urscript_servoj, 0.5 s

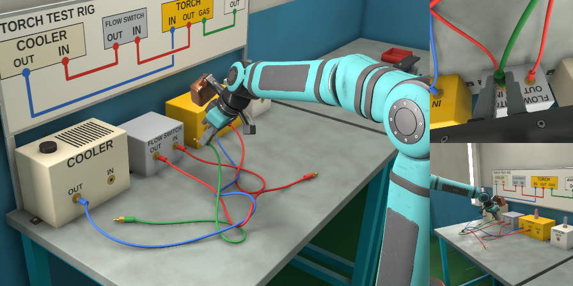R joints 47 -2 110 22 47 -43, 555 -442 118, 50 -13 -86, 27 96 1, 13. Camera 220 771 750, 22 -86 -45, -97 -26 2
servoj([0.8227, -0.0346, 1.9141, 0.3798, 0.8267, -0.7433])
rq_move(226)

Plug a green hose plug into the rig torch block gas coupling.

servoj([1.0346, 0.1248, 1.7271, 0.4293, 0.9048, -0.8945])
rq_move(255)
